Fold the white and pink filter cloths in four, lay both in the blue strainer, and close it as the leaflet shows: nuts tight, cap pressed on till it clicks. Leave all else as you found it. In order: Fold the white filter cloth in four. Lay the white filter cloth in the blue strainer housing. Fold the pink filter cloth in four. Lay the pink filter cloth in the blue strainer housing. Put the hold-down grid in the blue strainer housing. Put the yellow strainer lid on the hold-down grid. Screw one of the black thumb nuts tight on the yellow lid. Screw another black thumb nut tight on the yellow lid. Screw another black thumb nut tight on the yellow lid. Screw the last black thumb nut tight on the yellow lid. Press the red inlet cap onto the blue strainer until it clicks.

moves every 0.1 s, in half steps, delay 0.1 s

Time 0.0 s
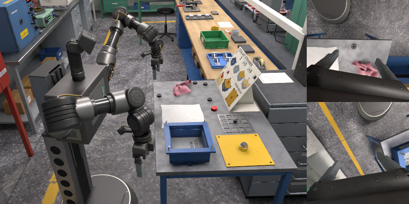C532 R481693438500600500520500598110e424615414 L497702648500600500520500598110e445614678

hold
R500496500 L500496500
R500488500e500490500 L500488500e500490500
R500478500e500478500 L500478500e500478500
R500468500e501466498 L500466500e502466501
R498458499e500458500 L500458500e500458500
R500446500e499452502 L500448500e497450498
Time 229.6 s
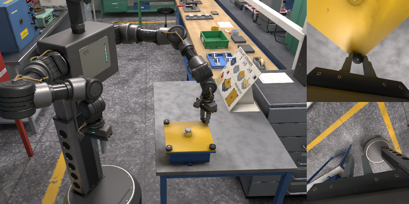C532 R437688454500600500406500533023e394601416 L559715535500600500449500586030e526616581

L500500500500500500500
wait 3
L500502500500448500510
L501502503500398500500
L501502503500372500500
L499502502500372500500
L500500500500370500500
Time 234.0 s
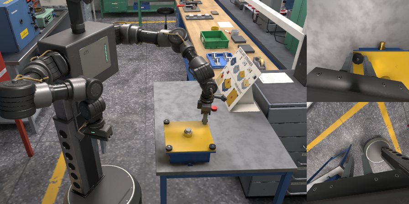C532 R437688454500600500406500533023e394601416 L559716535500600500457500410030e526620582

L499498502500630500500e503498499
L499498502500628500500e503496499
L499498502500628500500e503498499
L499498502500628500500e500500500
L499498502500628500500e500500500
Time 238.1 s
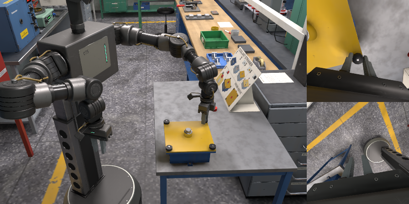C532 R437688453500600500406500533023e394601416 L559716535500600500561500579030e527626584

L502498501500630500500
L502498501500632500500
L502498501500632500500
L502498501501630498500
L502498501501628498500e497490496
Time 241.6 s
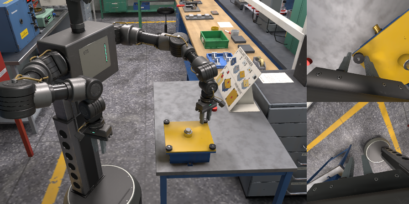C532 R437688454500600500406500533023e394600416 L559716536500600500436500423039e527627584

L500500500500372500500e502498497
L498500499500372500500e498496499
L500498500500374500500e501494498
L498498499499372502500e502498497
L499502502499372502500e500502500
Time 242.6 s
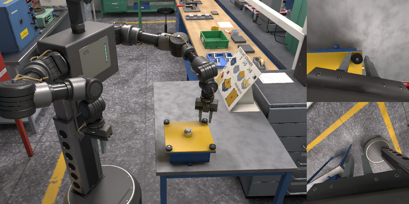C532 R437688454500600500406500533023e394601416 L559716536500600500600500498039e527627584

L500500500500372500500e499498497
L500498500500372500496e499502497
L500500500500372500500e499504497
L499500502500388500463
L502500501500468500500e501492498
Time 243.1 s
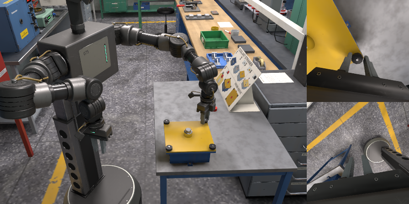C532 R437688454500600500406500533023e393601416 L559716535500600500549500587031e527627583

L504500505500558500490
L504500505500610500500
L504500505500620500500
L503500504500624500500
L503500504500624500500
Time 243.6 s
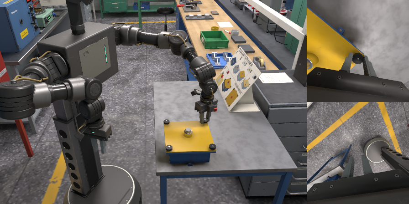C532 R437688454500600500406500533023e393601416 L559716535500600500596500529031e527623583

L503500504500622500500
L503500504500624500500e497486496
L503500504500622500500e501494498
L503500504500624500500e502504501
L503500504500624500500e500504500
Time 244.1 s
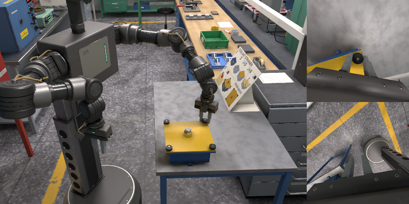C532 R437688453500600500406500533023e394601416 L559716535500600500572500431031e526620582

L503500504501624498500e502502501
L502500505501622498500e501500503
L502500505500624500500e499498502
L502500505500624500500e499496502
L502500505500622500500e502498501
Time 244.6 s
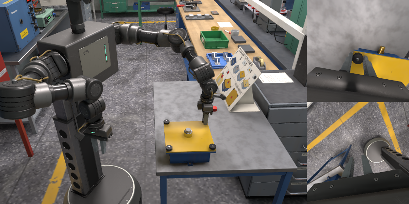C532 R437688453500600500406500533023e394601416 L559716535500600500475500403031e526620582

L502500505500622500500e503502502
L502500505500624500500e503500502
L502500505500624500500e503500502
L502500505500624500500e502496501
L502500505500622500500e503498504
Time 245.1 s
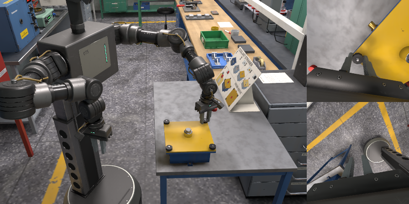C532 R437688453500600500406500533023e394601416 L559716535500600500403500474031e526620582

L503500506500624500500e503498502
L503500506500626500500e503502504
L503498504500616500500
L503498504500578500500
hold
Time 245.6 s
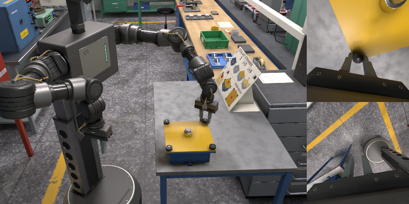C532 R437688454500600500406500533023e394601416 L559716536500600500421501562032e526619582

L499498502500510500500
hold
hold
hold
L497498498500540500500
L495498497502570501500
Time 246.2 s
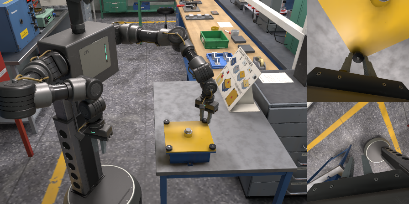C532 R437688454500600500406500533023e394601416 L559716536500600500425500566031e526618582

L495498497502558501500
hold
hold
hold
L499498502500502500514
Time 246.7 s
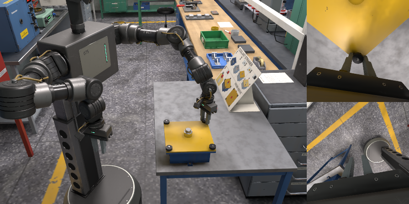C532 R437688454500600500406500533023e394601416 L559716535500600500449500586030e525616580

hold
hold
hold
hold
hold
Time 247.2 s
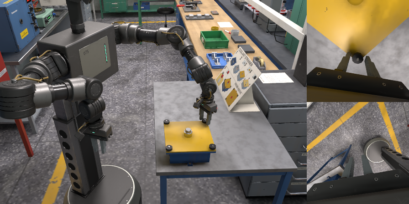C532 R437688454500600500406500533023e394601416 L559716536500600500450500586044e525616580

L500486500
L500458500
L500438500
L497436501
L497454501
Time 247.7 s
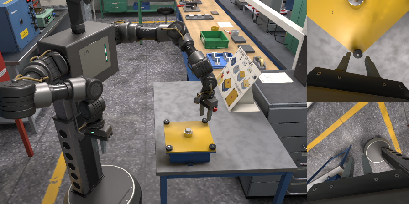C532 R437688454500600500406500533023e394601416 L559706536501600500450500586044e525609582

L500478500
hold
hold
hold
hold
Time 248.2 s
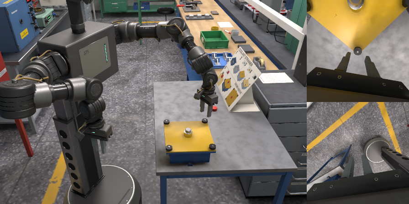C532 R437688454500600500406500533023e394601416 L559703535500600500450500586044e525607582

hold
L507500525499482502500
L519502552498462503504
L532508587494440506500
L540520605493424505506
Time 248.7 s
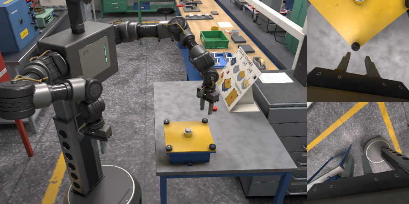C532 R437688453500600500406500533023e394601416 L562704544498600499431500573048e529608592

L541550610492412507500
L537576601493410505500
L539580602491408504500
L545566608490408501505
L548552619489406499500
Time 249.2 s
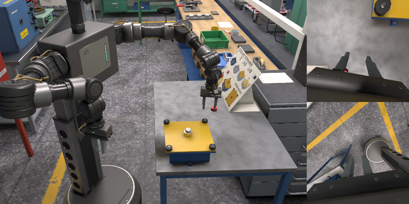C532 R437688453500600500406500533023e394601416 L573719571499599489400499501055e535622619

L550542624490408497500
L546542618491414495500
L541546606493420496503
L532538578495440497500
L523524552497460496500
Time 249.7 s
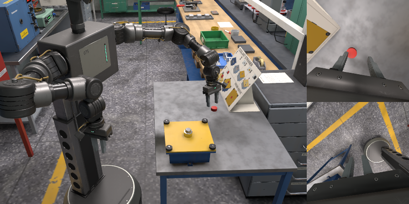C532 R437688454500600500406500533023e394601416 L584730599511598486424499436058e532632641

L511516525499480497500
L502512508
L499508502500498500500
hold
hold
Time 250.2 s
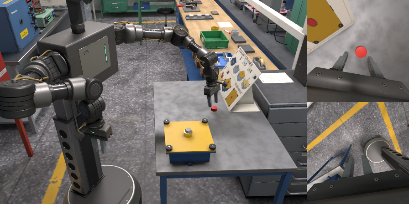C532 R437688454500600500406500533023e394601416 L585733602513598487430500428058e532634643

hold
L504504484500502500497
L508510473500502500497
L507516474500500500500
L503518490
L500522500
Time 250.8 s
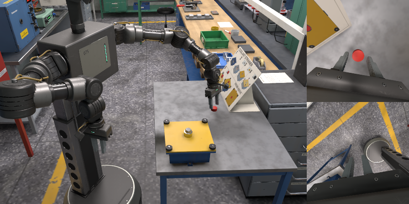C532 R437688454500600500406500533023e394601416 L586736598513598487430499429055e533637637

L499522502
L499516502
L500506500
hold
L501498498500500500460
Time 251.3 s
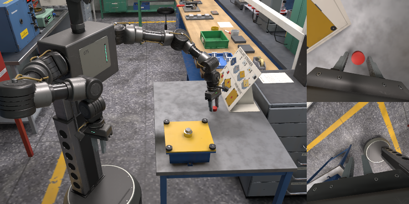C532 R437688454500600500406500533023e394601416 L586739599513598486430500429055e532639637

L500500500500500500460
L499500502500500500460
L499500502500500500460
L500500500500500500462
hold
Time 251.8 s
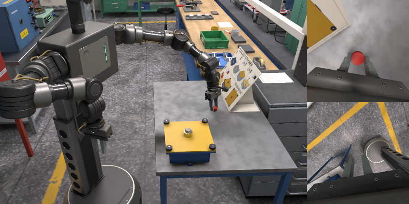C532 R437688454500600500406500533023e394601416 L586739599513598486430499429037e532639636

hold
hold
L490484485
L477466467
L462444444
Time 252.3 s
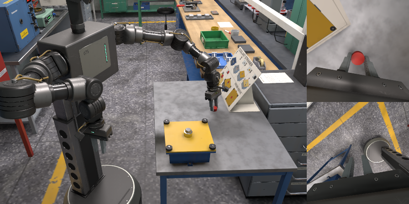C532 R437688454500600500406500533023e394601416 L585738597513598486430500429037e533637637

L451434429
L440438411
L435452404
L432454400e509472452
L434448401e508464445
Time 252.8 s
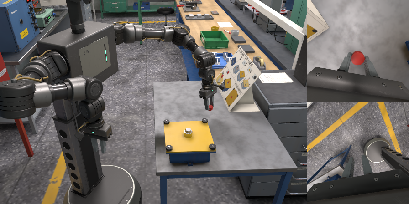C532 R437688454500600500406500533023e394601416 L571724576513598486430500429037e534629632

Re498500499 L439432408e505460446
L441420414
L441420414
L436432409
L433462403
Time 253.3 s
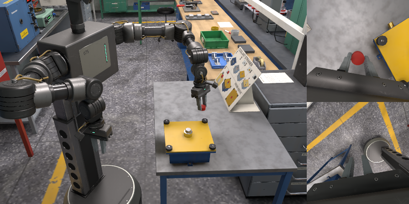C532 R437688454500600500406500533023e394601416 L556706553514598486430500429037e535619617

L429484394
L426498390
L426500390
L431494399e470482398
L438488410e464468402
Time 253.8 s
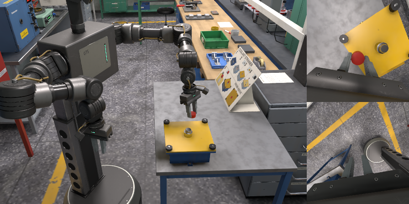C532 R437688454500600500406500533023e394601416 L538702526513598487430500429037e530618591

L455480433
L471482458
L487492481
L496504495
hold
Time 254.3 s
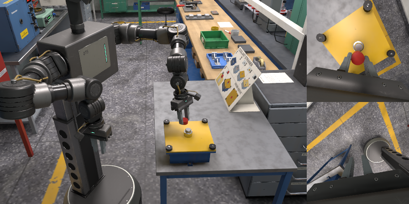C532 R437688454500600500406500533023e394601416 L529699514513598487430500429037e525614581

L500504500
L500500500
hold
hold
hold
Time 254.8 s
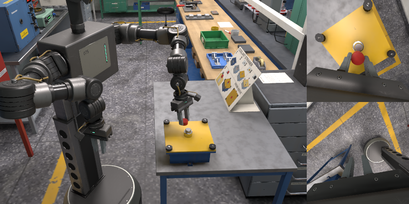C532 R437688454500600500406500533023e394601416 L529700514513598486430499429037e525614581

hold
L502500501
hold
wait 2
L519510483
L534518468
